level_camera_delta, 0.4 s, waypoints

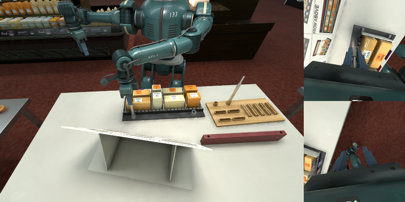R -399 364 747, 1 100 0, -67 1 75, 49. L -109 457 434, 1 100 -1, -4 1 100, 13. Base. Camera 595, -1 73 69, 100 2 0

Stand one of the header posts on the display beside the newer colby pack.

R500500500 L500500500500500500517 B500500500
